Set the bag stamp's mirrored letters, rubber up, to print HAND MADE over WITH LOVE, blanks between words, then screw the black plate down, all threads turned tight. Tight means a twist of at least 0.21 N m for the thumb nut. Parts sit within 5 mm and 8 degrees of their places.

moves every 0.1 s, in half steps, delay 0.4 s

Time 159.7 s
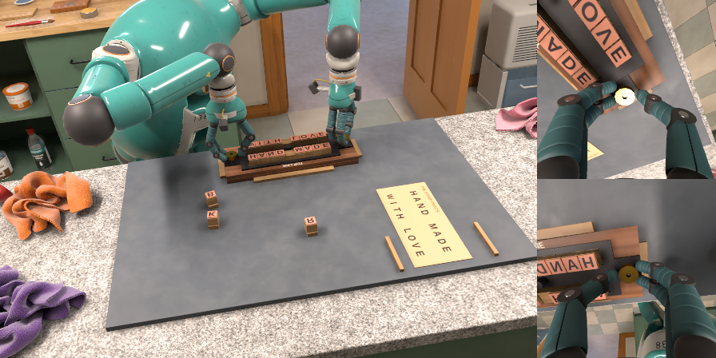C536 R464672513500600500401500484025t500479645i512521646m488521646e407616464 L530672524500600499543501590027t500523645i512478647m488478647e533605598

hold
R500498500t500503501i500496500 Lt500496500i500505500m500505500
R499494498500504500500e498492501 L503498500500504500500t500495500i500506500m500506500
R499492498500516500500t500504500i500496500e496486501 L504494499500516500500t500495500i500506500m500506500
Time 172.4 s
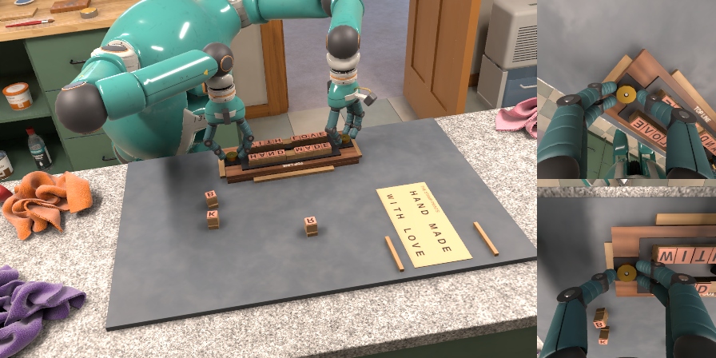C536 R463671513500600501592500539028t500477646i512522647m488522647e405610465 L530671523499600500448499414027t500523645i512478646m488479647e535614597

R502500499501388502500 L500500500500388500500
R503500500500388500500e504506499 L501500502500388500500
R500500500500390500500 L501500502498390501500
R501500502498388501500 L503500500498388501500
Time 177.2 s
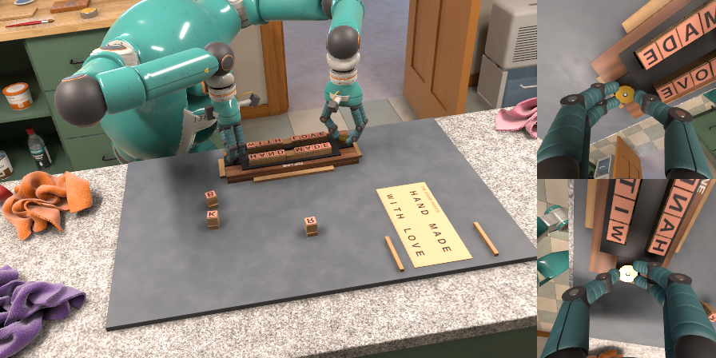C536 R464671513500600501524501403017t500483646i512516646m488518647e405606466 L530672523500600500423500564018t500518645i512482646m488484646e536617598

L500500500502524499500
hold
hold
Rt500508497i500495498m500493498 L500500500500498500500t500494498i500506498m500504499
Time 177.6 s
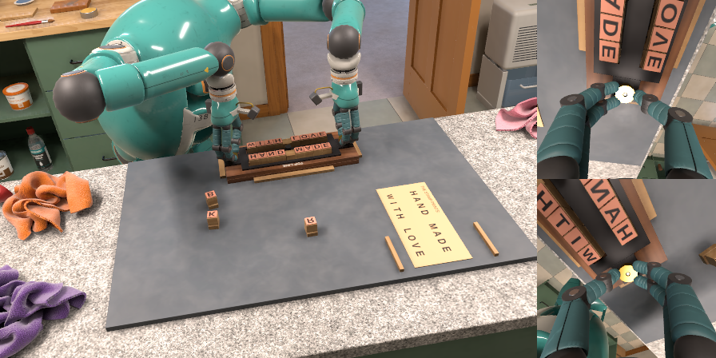C536 R464671513500600500451500413017t500483646i512516646m488518647e405604467 L530672524500600499489501599018t500517645i512482646m488484646e536618598

R498502501500488500500t500503499i500498499m500498499 L500500500500488500500t500498499i500502499m500502499
R498502501498450501500t500499500i500501500m500501500 L500500500500450500500t500501500i500499500m500499500
R497500500498412501500t500498500i500502500m500502500 L500500500500412500500t500502500i500498500m500498500
R497500500501392502500t500497500i500503500m500504500 L499500498498394501500t500503500i500497500m500497500
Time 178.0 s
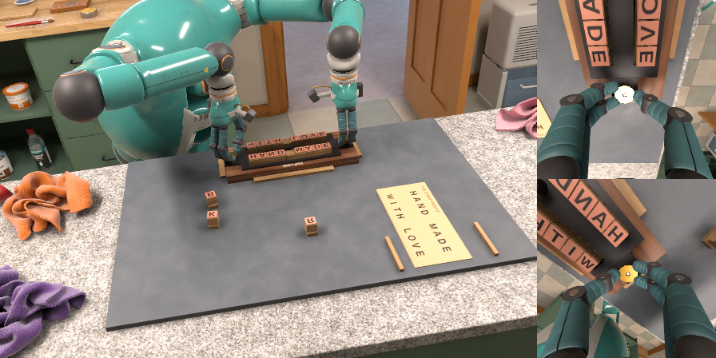C536 R464671513500600500447501415017t500483646i512516646m488518647e405604467 L530672524500600500494500600018t500517645i512482646m488484646e536618598

R500500500501388502500t500497500i500503500 L499500498498388501500t500502500
R500500500500390500500e500502500 L499500498498388501500i500499500
R499500498500390500500 L499500498500390503500e498486497
R499500498500388500500 L499498498500388503500
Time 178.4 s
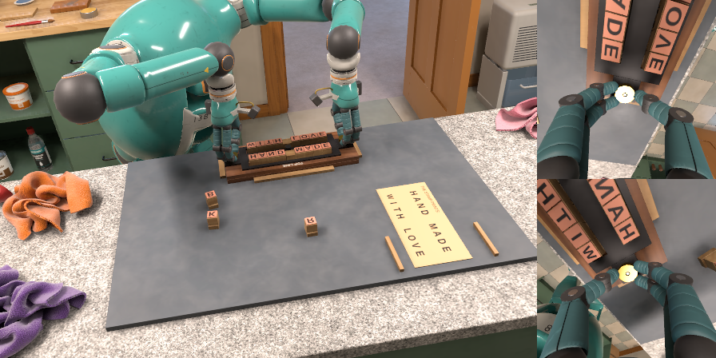C536 R464671513500600500489500401022t500480646i512519646m488519647e405606466 L530672524500600500450500587022t500520645i512480647m488482646e536618598

R500500500500390500500 L500498500500388500500m500499500
R500500500500388500500 L502502499500388500500
R500500497500388500500 L502500499500390500500
R500500497501388502500e499506498 L500500497500388500500
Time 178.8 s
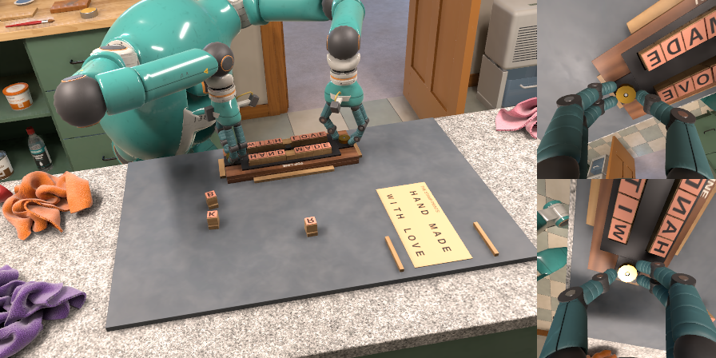C536 R463671513500600500566500425027t500478646i512521646m488522647e405607466 L530672523499600500402500522025t500521645i512478646m488480646e536616598

R502500499500390503500 L500500497500388500500
R500500500498390501500 L502500499498390501500
R500500500500388500500e500504500 L501500502498390501500t500501500
R502500499500388500500 L501500502500388500500t500501500
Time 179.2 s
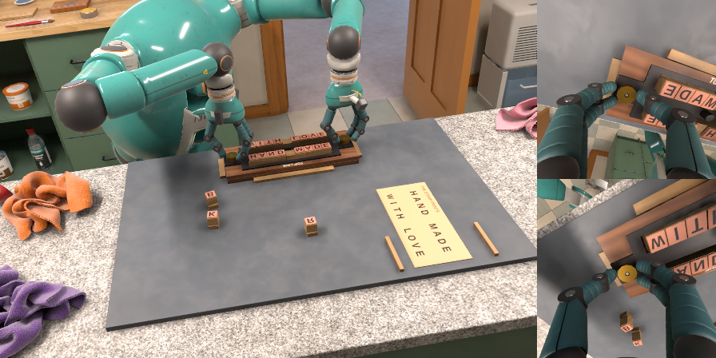C536 R463671513500600500599500488027t500478646i512521646m488522647e405609465 L530672523500600500413500452026t500522645i512478646m488479646e536615598

R502500499500388500500 L500500500500388500500
R500502500501388502500 L500500500498388501500
R502500499501388502500e503506498 L503498500498388501500
R500500500498390501500 L503500500500390503500
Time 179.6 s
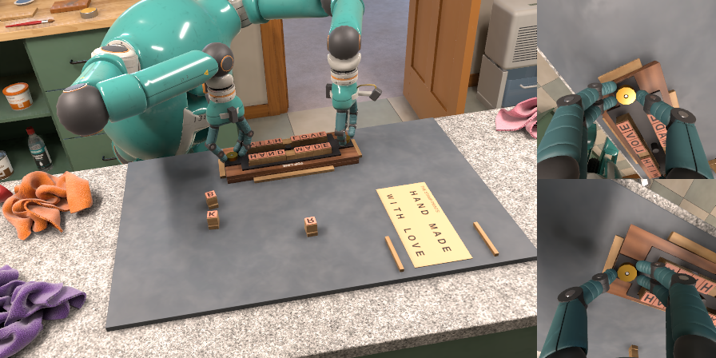C536 R463671513500600500576500565027t500478646i512521646m488522647e405611465 L530672523500600499477499403026t500522645i512478646m488479646e535614598

R501500502500388500500 L501500502501388502500
R501500502500388500500e502506499 L498500501500388500500e497486500
R502500499500390500500 L500500500500390500500
R500500500500390500500 L501500502498390501500
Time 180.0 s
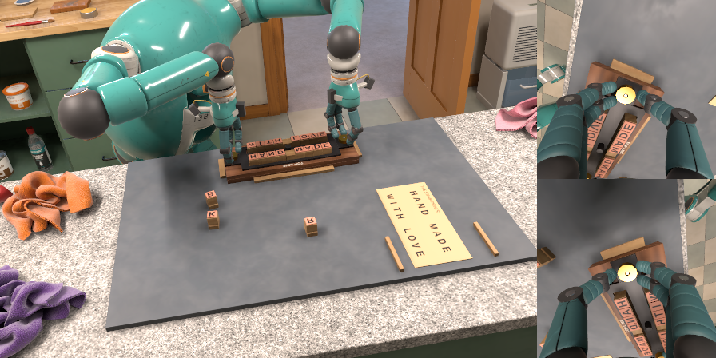C536 R464671512500600501503499600027t500478646i512521646m488522647e405613465 L531672523500600499556499417027t500522645i512478646m488479646e535612598

R501500502500388500500e503504500 L501498502498388501500
R501500502498388501500 L498500501498388501500
R500500500498388501500 L498500501500388500500
R500500500501388502500 L500502503501388502500
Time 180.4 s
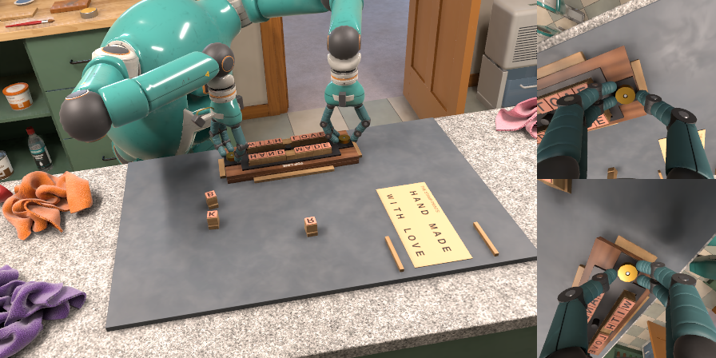C536 R464671513500600501422500562027t500478646i512521646m488522647e406615464 L531672523500600500600500495027t500522645i512478646m488479646e535610598

R500500500500396500500 L500500500498396501500
R501500502500434500500 L500500500498434501500
hold
R500500500
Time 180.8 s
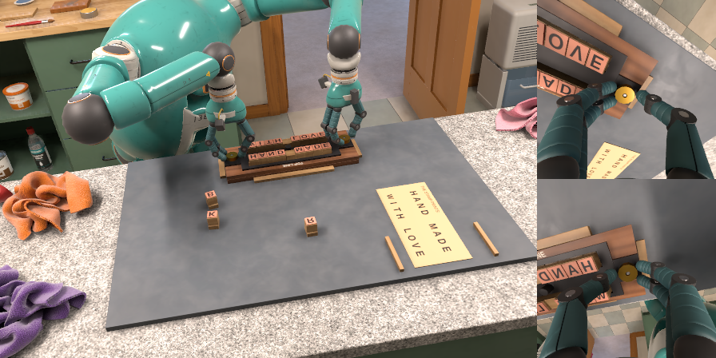C536 R464671513500600500401500484027t500478646i512521646m488522647e406617464 L531672524500600500570500571027t500522645i512478646m488479646e534607598

hold
Rt500506499i500497500m500496500 Lt500496500i500504500m500504500
R500498500500504500500i500496500m500495500e498488501 L502498499500504500500i500505500
R500498500500514500500t500506499i500496500e498490501 L502498499500514500500t500496500m500505500e498494497
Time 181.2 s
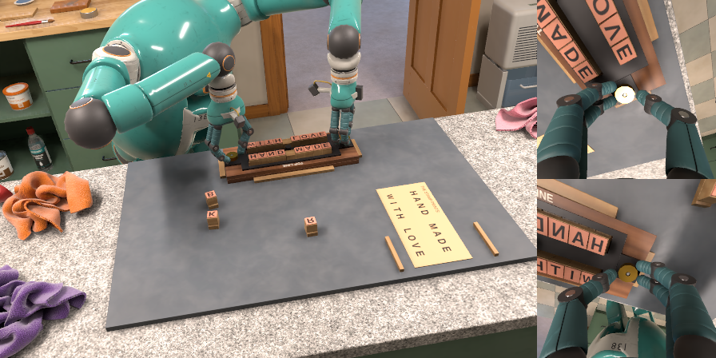C536 R464671513500600500415500447027t500478646i512521646m488522647e407618464 L531672524500600499538501593027t500522645i512478646m488479646e534607598

R499498498500548500500t500500499i500496500m500500499 L502498499502550499500t500496500i500499500m500505500
R499498498500584500500i500496500m500501500 L502498499502590499500t500499500i500502500m500501500
R499500498500600500500t500507498i500496499m500494499 L500502500500608500500t500488495i500512496m500509497
R500500500499604498500t500520492i500489495m500485495e498490501 L500502500500612500500t500479490i500520492m500516493
R498500501499604498500t500522491i500487494m500484494 L500500500502610499500t500478489i500520492m500517492
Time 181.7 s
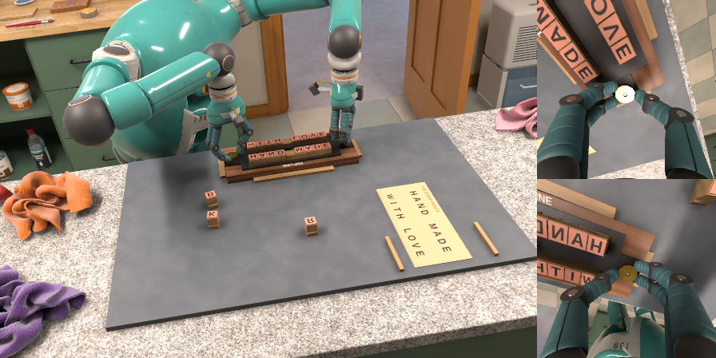C536 R464671513500600500411500455020t500481646i512518646m488519647e406616464 L531671523500600499546501589021t500519645i512480647m488482647e534606598

R498502501500604500500t500519492 L500500500500610497500t500478489m500518492
R500504500502604499500t500511495i500490496m500489496 L500500500500612500500t500475487i500522491m500520491
R500504500500606500500e497490500 L500500503500612500500t500472485i500524489m500522490
R500504500500606500500t500512495i500489496m500488496 L500500503502612499500t500471484i500525489m500523489
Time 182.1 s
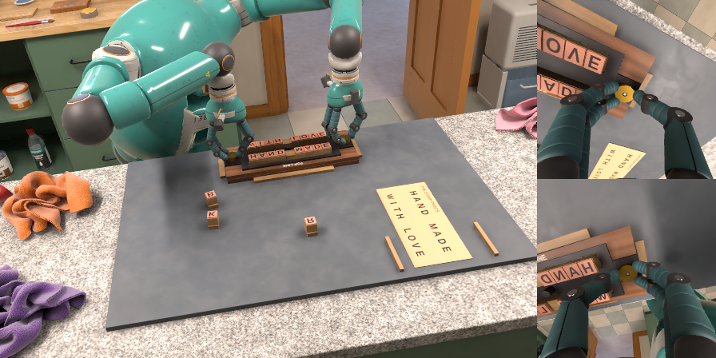C536 R464671512500600500404500527012t500486644i512515646m488516646e406614465 L531672523500600500595501530016t500517644i512482646m488484646e534609597

R500504500500604500500t500513494i500488495m500487495 L500500503502612499500
R500504500502604499500 L501500502502612499500
R500504500502606499500t500514493i500487495m500486495e498490504 L501500502502612499500
R501504502500604500500 L502500503502612499500
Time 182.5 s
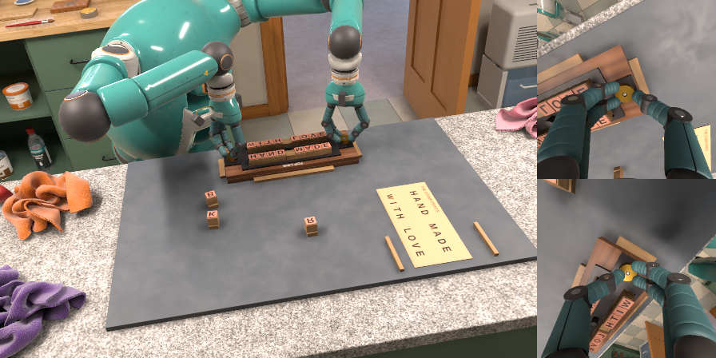C536 R464670512500600500442500581009t500489643i512514645m488515646e405613465 L531672523500600499591500460015t500516644i512483646m488485646e535611598

R501504502500600500500t500516492i500486494m500485494 L502500503502608499500
R502504499500580500500 L502500503500582500500
R502504499500556500500t500517491i500485493m500484493 L504500502500556500500
R502504499500544500500 L504500502502544499500
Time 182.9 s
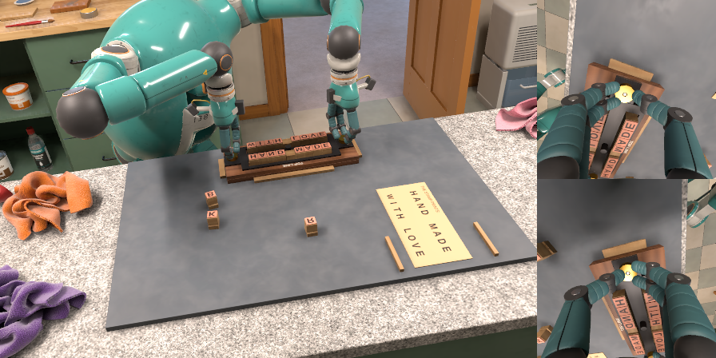C536 R463670512500600500516499599009t500489643i512515645m488515646e405612465 L530671522500600499532500405015t500516644i512483646m488485646e535613597

R502504499500540500500t500519490i500483493m500482493 L504500502502540499500
R502504499500540500500 L504500502502540499500
R502504499499542498500t500520489i500482492m500481492e500492503 L504500502502540499500
R502504499499542498500 L504500502502540499500
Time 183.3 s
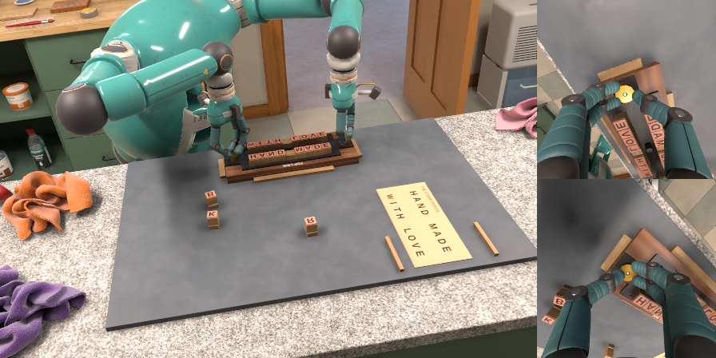C536 R463670513500600500571500570009t500489643i512514645m488515646e405611465 L530671523499600499466499406015t500516644i512483646m488485646e535615597

R502504499500540500500t500522487i500481491m500480490 L504500502502540499500
R502504499500540500500 L504500502499540498500
R500504497500540500500 L506500501499540498500
R500504497500542500500t500524486i500479490m500478490 L506500501502540499500
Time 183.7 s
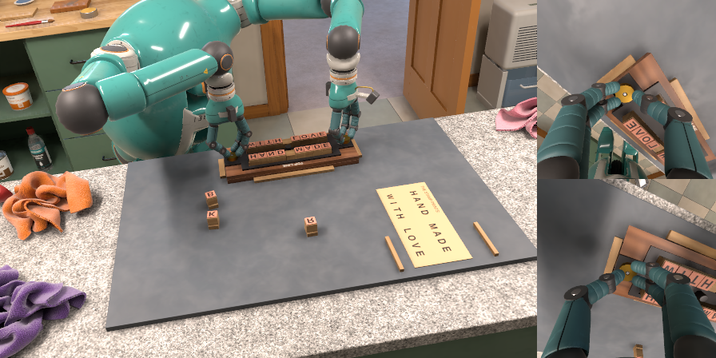C536 R463670513500600500589500546009t500489643i512514646m488515646e405609465 L530672523499600500440499420015t500516644i512483646m488485646e535615597

R500504497500542500500 L506500501502540499500
R500504497500540500500 L506500501502540499500
R500504497500540500500 L506500501500540497500
R500504497500542500500 L504500499500540497500
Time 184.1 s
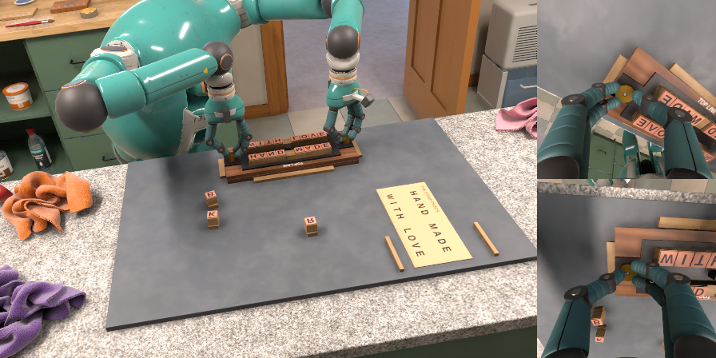C536 R463670513500600500599500517009t500489643i512514646m488515646e405609465 L530671523499600499418499442015t500516644i512483646m488485646e536616597

R500504497499542498500 L504500499500540500500e500494503
R500504497499540498500 L504500499500538500500
R500504497500540500500 L504500499500540497500
R500504497500542500500e500492503 L504500499500540497500
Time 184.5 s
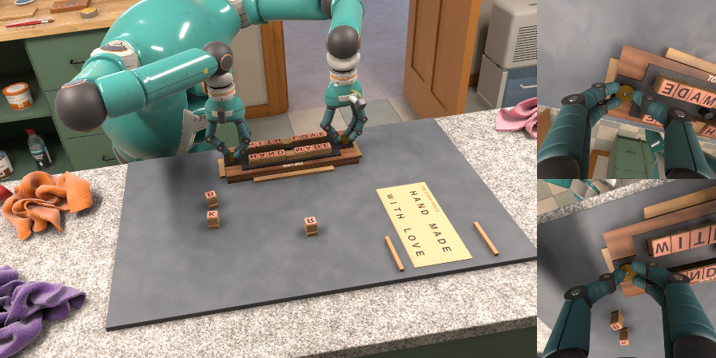C536 R463670513500600501599500486009t500489643i512514646m488515646e405609465 L530672523500600499405499470015t500516644i512483646m488485646e536616597

R500504497500542500500 L504500499499540498500
R500504497500540500500 L504500499499540498500
R500504497500538500500 L504500499502538499500
R499504498498530501500 L504500499502530499500
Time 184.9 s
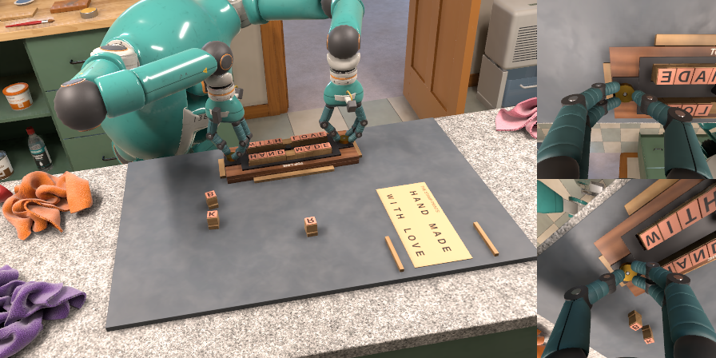C536 R463670513500600501590500457009t500489643i512514646m488515646e405608466 L530672523499600500400499499015t500516644i512483646m488485646e536616597

R499504498498520501500 L504500499499520498500
R499504498500516500500 L503500500499514498500
R499504498500514500500 L503500500499512498500
R500500500500496500500 L500500500500498500500
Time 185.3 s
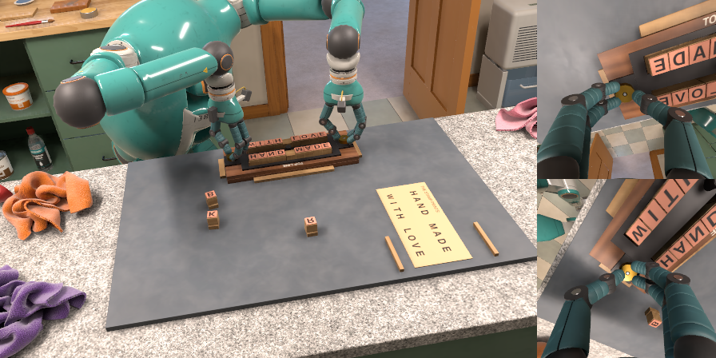C536 R463670513500600501576500435009t500489643i512514646m488515646e405607466 L530672523499600500403499525015t500516644i512483646m488485646e536616598

hold
hold
hold
hold
